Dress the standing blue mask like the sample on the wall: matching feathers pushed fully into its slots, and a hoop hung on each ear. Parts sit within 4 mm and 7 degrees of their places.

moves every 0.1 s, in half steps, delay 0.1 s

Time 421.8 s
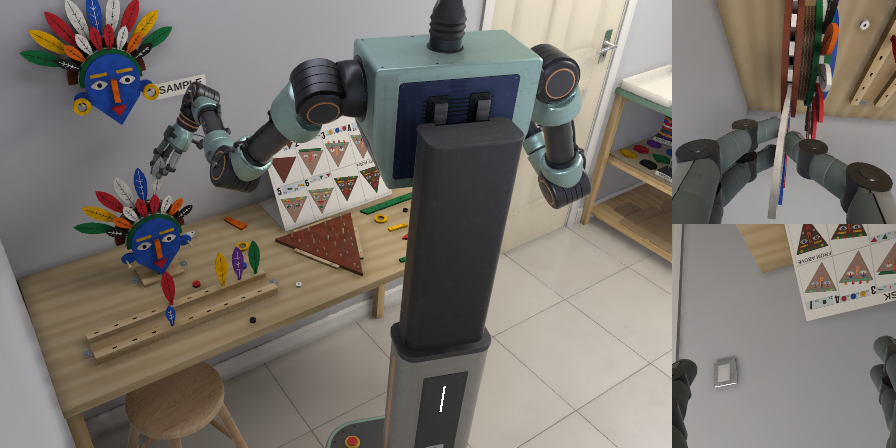C536 R580695663465561571407488464126t500425646i512574647m488574647e632705565 L379727612446581475550506413000t500507645i512492646m488491646e440690554

hold
L501500496
L501502496
L499504496
L499506498
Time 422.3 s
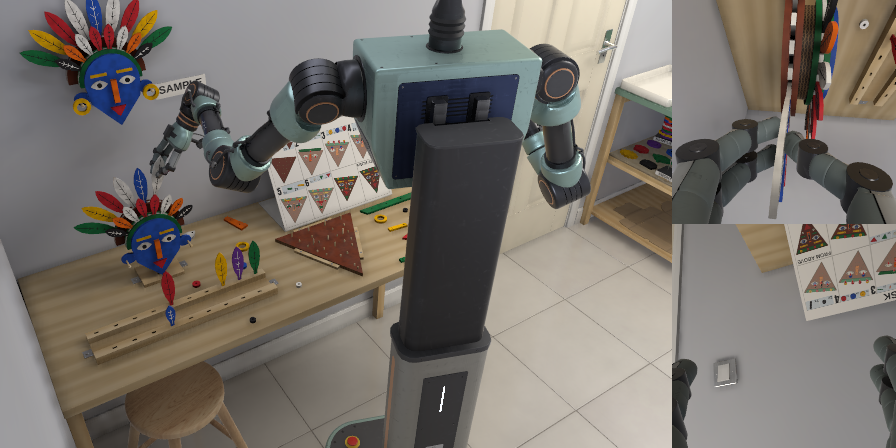C536 R579695663465561571407488464126t500425646i512574647m488574647e632705565 L378727612446581475550506413000t500507645i512492646m488491646e440690554

hold
hold
hold
L499510494502502500500
L498522491
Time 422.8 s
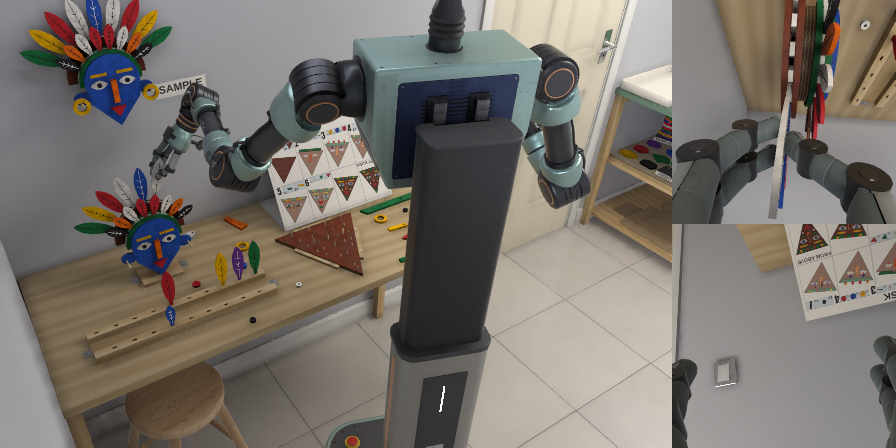C536 R579695663465561571407488464126t500425646i512574647m488574647e632705565 L378729612446581475549506413000t500507645i512492646m488491646e440690553

L496524491502500500500
L497516495t500482491i500517491
L499508496502500500500
hold
hold
